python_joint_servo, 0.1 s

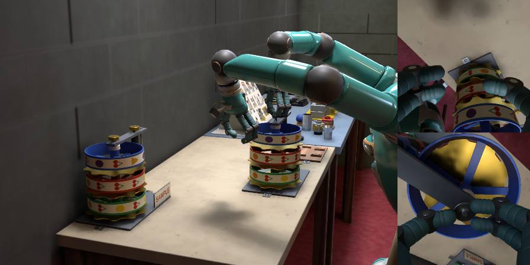R joints 148 25 -84 72 119 -92 -51, 452 127 231, 2 3 -100, -64 77 1, 15, tips 0 -17 129, 12 15 130, -12 15 130. L joints 143 87 -104 85 -53 96 -7, 506 329 204, -14 -22 -96, 84 -55 0, 41, tips 0 29 130, 12 -28 131, -12 -28 131. Torso joints 365. Base. Camera 82 1750 597, 35 -90 -24, -93 -36 -1
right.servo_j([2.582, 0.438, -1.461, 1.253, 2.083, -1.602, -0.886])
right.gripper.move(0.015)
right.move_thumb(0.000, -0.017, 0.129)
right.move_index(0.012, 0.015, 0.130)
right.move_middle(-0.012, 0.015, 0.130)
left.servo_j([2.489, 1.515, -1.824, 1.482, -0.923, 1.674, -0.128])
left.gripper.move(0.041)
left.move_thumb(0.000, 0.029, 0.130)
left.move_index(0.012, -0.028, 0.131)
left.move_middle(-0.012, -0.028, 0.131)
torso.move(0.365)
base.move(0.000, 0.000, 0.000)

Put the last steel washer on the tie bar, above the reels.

right.servo_j([2.578, 0.437, -1.461, 1.256, 2.080, -1.598, -0.884])
right.gripper.move(0.000)
right.move_thumb(0.000, -0.015, 0.128)
right.move_index(0.012, 0.012, 0.129)
right.move_middle(-0.012, 0.012, 0.129)
left.move_thumb(0.000, 0.030, 0.130)
left.move_index(0.012, -0.029, 0.131)
left.move_middle(-0.012, -0.029, 0.131)
